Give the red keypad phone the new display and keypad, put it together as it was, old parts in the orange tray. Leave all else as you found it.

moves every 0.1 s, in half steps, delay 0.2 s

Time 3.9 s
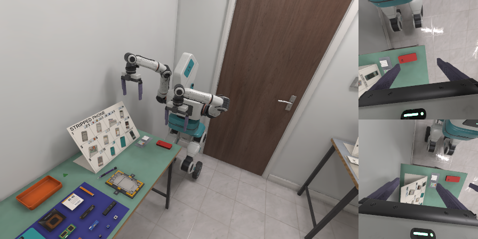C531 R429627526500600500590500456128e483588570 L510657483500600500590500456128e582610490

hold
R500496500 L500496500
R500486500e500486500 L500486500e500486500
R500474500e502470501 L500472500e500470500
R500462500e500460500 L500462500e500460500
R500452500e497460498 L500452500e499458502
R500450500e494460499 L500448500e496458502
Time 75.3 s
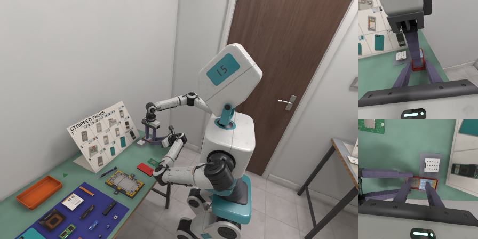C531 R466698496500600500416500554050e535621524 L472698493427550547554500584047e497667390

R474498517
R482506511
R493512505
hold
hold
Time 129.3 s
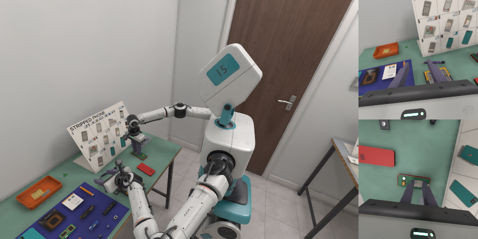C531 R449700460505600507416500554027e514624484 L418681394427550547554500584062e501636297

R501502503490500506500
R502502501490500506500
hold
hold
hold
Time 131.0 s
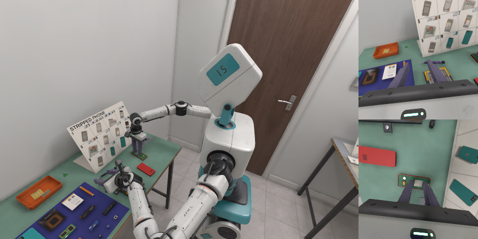C531 R449697459500600500416500554034e516623492 L418681394427550547554500584062e501636297

R540490433500500500540
R547498421500498500540
R549500417500498500534
R549500422498500499536
R544500431
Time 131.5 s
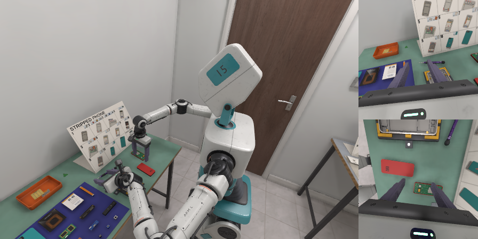C531 R460695441499600501416499553105e516621491 L418681394427550547554500584062e501636297

R535500442500500500503
R524502461
R516506477
R506506490
hold
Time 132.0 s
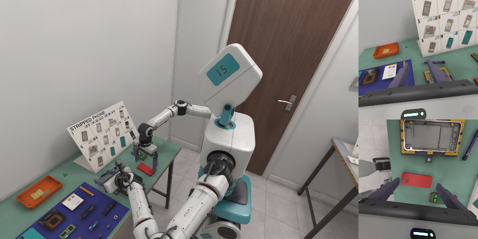C531 R469695427499600500416499554128e515621486 L418681394427550547554500584062e501636297

hold
hold
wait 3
R500512500
R501524498
R501526498
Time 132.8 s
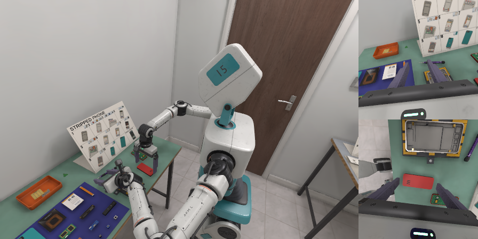C531 R469696427499600500416499554128e515622486 L418681394427550547554500584062e501636297

R500522500498500499500
R500512500
hold
hold
R500500500500500500460
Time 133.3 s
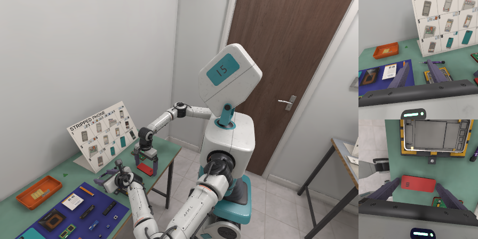C531 R469701427500600499416500554128e515624486 L418681394427550547554500584062e501636297

R500500500500500500460
R500500500500500500460
hold
hold
R500500500500500500460
R500500500500500500490
R500500500500500500490
R500500500500500500490
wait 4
R500486500
R498472503
R487470523
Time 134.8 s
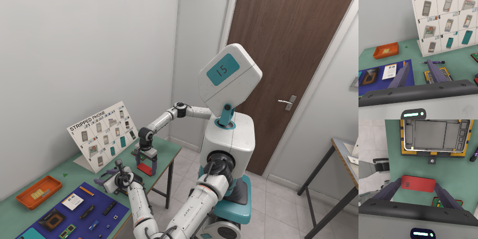C531 R469701427500600500416500554113e515624486 L418681394427550547554500584062e501636297

R475476544
R466488564
R459496576
R457500579
R458500578
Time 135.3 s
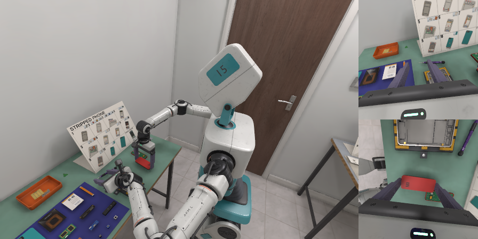C531 R463695438500600499416501554113e516621492 L418681394427550547554500584062e501636297

R463500566
R470502552502502501500
R480506535
R488508521
hold
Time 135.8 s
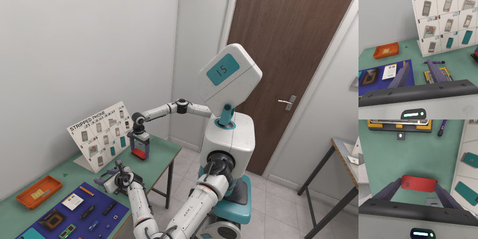C531 R453695456500600499416501554113e517622495 L418681394427550547554500584062e501636297

R499502502
R500500500
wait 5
R500508500
R500516500
R500516500
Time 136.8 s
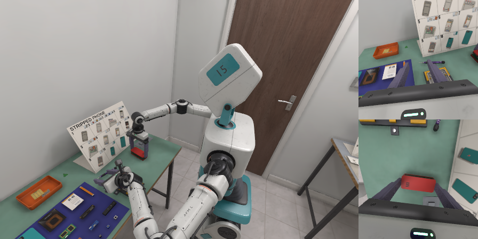C531 R452696457500600500416500554113e517623495 L418681394427550547554500584062e501636297

R500512500
hold
hold
hold
R500502500500500500515
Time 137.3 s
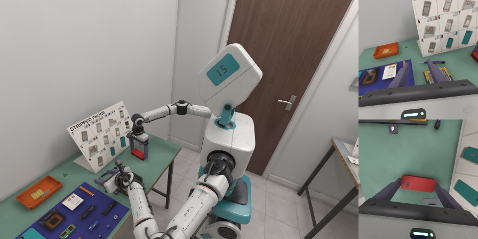C531 R452699457500600500416500554113e517624495 L418681394427550547554500584062e501636297

hold
hold
hold
R500492500
R500478500
R500474500500500500460
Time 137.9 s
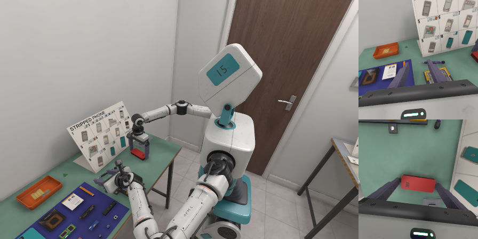C531 R452699457500600500416500554128e517624495 L418681394427550547554500584062e501636297

R500486500500500500460
R500498500500500500460
hold
R500500500500500500460
R500500500500500500466
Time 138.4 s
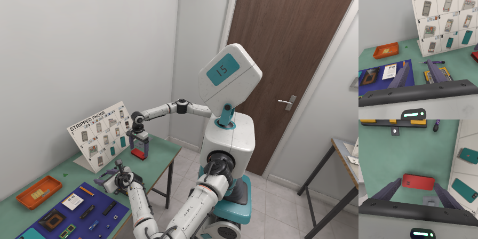C531 R452696457500600500416500554094e517622495 L418681394427550547554500584062e501636297

hold
hold
hold
hold
hold
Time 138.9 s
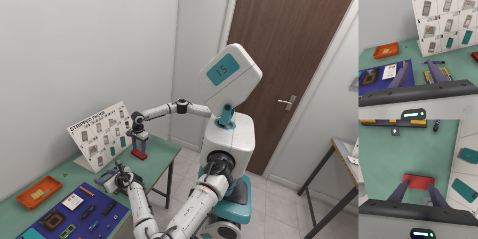C531 R452696458500600500416500554060e517622495 L418681394427550547554500584062e501636297

hold
R500504500
R500512500
R500514500
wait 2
R500502500
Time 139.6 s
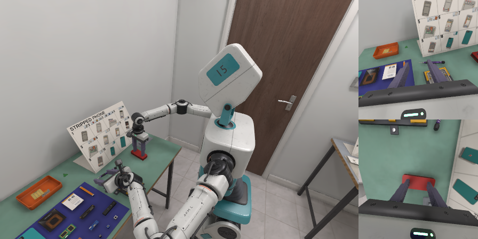C531 R452697457500600500416500554060e517623495 L418681394427550547554500584062e501636297

R500506500
R500512500
R500518500
R500524500
R500530500
R500536500
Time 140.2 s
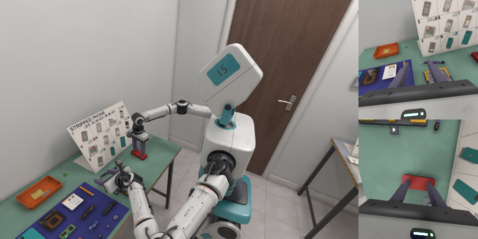C531 R452698457499600500416500554060e517623495 L418681394427550547554500584062e501636297

R500540500
R500544500
R500546500
R500546500
R500548500
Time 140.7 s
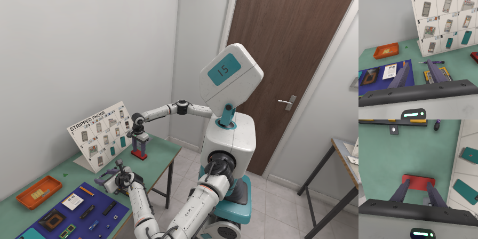C531 R452698457500600500416500554060e517624494 L418681394427550547554500584062e501636297

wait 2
R497514501
R500518500501498498503
R500504500
R500484500500500500531
R497460501
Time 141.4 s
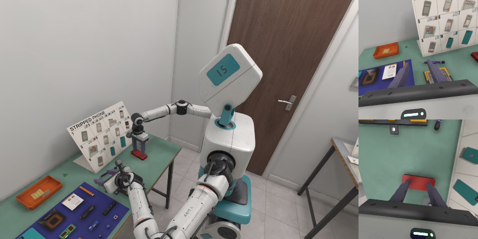C531 R452698457501600500416500554063e517624494 L418681394427550547554500584062e501636297

R500440500499500502532
R501440498
R500446500500498500516
R500460500
R500472500
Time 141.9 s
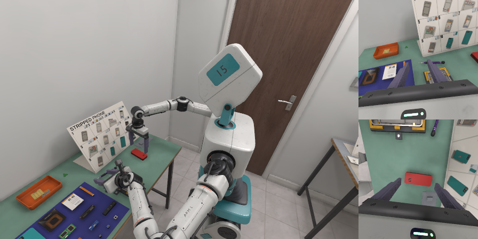C531 R452684457500600500416500554128e517616495 L418681394427550547554500584062e501636297

R500486500
R500496500
hold
hold
hold
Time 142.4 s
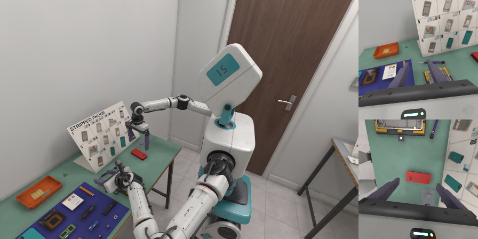C531 R452680457500600500416500554128e517614495 L418681394427550547554500584062e501636297

hold
hold
hold
hold
hold
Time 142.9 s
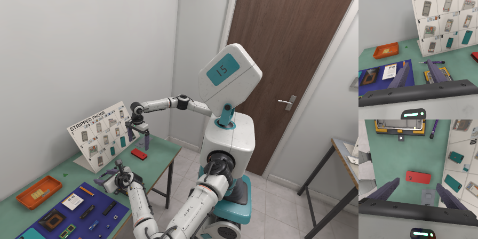C531 R452680457500600500416500554128e517614495 L418681394427550547554500584062e501636297

hold
hold
hold
hold
hold
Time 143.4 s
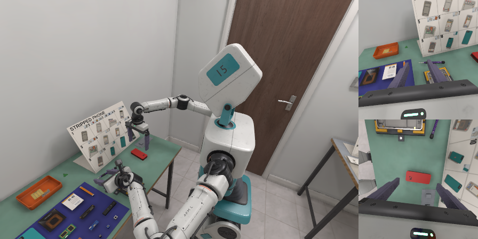C531 R452680457500600500416500554128e517615495 L418681394427550547554500584062e501636297

done
